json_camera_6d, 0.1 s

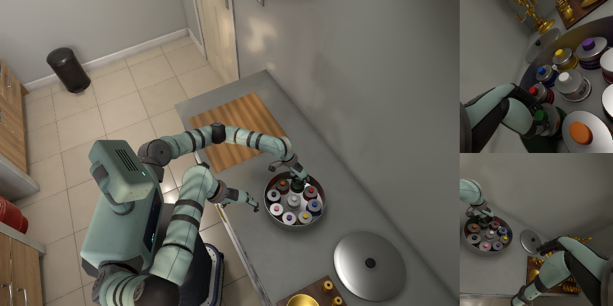R 28 162 936, 9 56 82, 99 2 -12, 81, tips 13 -10 103, 18 89 104, 3 90 105. L 292 123 1311, 9 56 83, -85 -39 36, 18, tips 13 -23 104, 17 -53 104, 3 -53 104. Base. Camera 1232, -9 -56 -82
{"right": {"position": [0.028, 0.162, 0.936], "rotation": [0.082, -0.827, 0.557, 0.993, 0.017, -0.120], "gripper": 0.081, "thumb": [0.013, -0.010, 0.103], "index": [0.018, 0.089, 0.104], "middle": [0.003, 0.090, 0.105]}, "left": {"position": [0.292, 0.123, 1.311], "rotation": [-0.520, 0.734, -0.436, -0.849, -0.390, 0.357], "gripper": 0.018, "thumb": [0.013, -0.023, 0.104], "index": [0.017, -0.053, 0.104], "middle": [0.003, -0.053, 0.104]}, "base": [0.000, 0.000, 0.000]}

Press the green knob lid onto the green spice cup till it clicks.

{"right": {"position": [0.028, 0.162, 0.937], "rotation": [0.082, -0.827, 0.556, 0.993, 0.017, -0.121], "gripper": 0.081, "thumb": [0.013, -0.010, 0.103], "index": [0.018, 0.089, 0.104], "middle": [0.003, 0.090, 0.105]}, "left": {"position": [0.292, 0.122, 1.311], "rotation": [-0.520, 0.735, -0.435, -0.849, -0.388, 0.360], "gripper": 0.025, "thumb": [0.012, -0.019, 0.104], "index": [0.017, -0.058, 0.104], "middle": [0.003, -0.055, 0.104]}, "base": [0.000, 0.000, 0.000]}
